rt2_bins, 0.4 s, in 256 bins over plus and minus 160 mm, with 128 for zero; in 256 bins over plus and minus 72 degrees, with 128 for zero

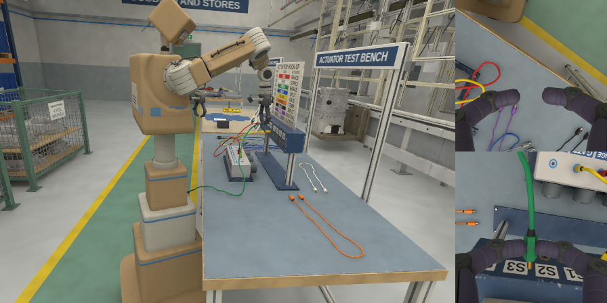R 457 -156 299, 8 -2 -100, 21 98 0, 7, tips 0 -13 130, 0 11 131. L 302 361 239, 0 -1 -100, -29 96 -1, 22, tips 0 19 130, 0 -19 131. Base. Camera -227 -1167 550, 42 85 -32, 91 -42 5

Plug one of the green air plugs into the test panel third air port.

0 128 128 128 128 128 128 255 128 128 128 128 128 128 128 128 128 128 128 128 211 128 128 128 128 128 128 131 139 127
